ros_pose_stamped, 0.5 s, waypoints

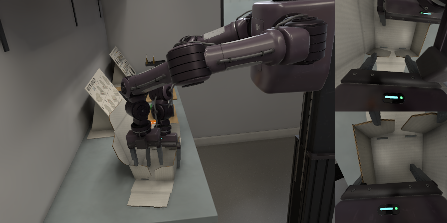R 480 25 876, 4 28 -96, 100 -7 2, 107. L 522 113 943, -7 1 -100, -99 8 7, 82. Base. Camera 357 945 1476, 9 -92 -38, -99 -6 -8
right_pose: {position: {x: 0.4801, y: 0.0247, z: 0.8756}, orientation: {x: -0.723, y: -0.676, z: -0.110, w: 0.089}}
right_gripper: {position: 0.1074}
left_pose: {position: {x: 0.5217, y: 0.1131, z: 0.9433}, orientation: {x: 0.677, y: -0.736, z: -0.024, w: 0.023}}
left_gripper: {position: 0.0818}
base: {forward: 0.0000, left: 0.0000, turn_left: 0.000}

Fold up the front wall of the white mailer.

right_pose: {position: {x: 0.4790, y: 0.0234, z: 0.8641}, orientation: {x: -0.723, y: -0.676, z: -0.092, w: 0.105}}
right_gripper: {position: 0.1076}
left_pose: {position: {x: 0.5186, y: 0.1135, z: 0.9364}, orientation: {x: 0.680, y: -0.733, z: -0.014, w: 0.015}}
left_gripper: {position: 0.0737}
base: {forward: 0.0001, left: -0.0001, turn_left: -0.001}
